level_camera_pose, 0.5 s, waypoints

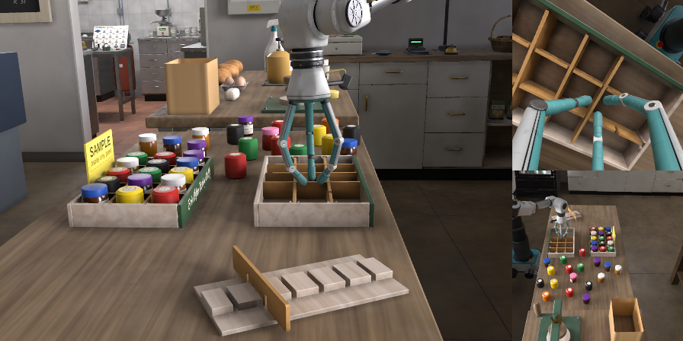R 96 301 1018, 4 100 -4, -8 -3 -100, 22, tips 0 -18 200, 15 9 199, -15 9 199. Base. Camera 351, -1 27 96, 100 3 0
R524575504504600496492497400022t500500500i500500500m500500500 B500500500

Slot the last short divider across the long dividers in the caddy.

R519563482503600497466498406022
